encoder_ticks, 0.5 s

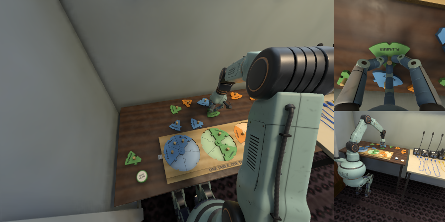R joints 24 26 91 6 52 -94, 474 -211 810, 0 0 -100, 39 92 0, 12, tips 0 -13 147, 12 7 147, -13 7 147. Torso joints 121. Base. Head -13 50. Camera 65 193 1367, 63 -14 -76, -22 -98 0
2320,2339,3085,2122,2644,973,12,0,-13,147,12,7,147,-13,7,147,121,0,0,2048,1904,2612

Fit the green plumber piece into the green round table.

2320,2341,3087,2122,2640,973,0,0,4,137,-10,-6,132,10,-5,132,121,0,0,2048,1904,2612
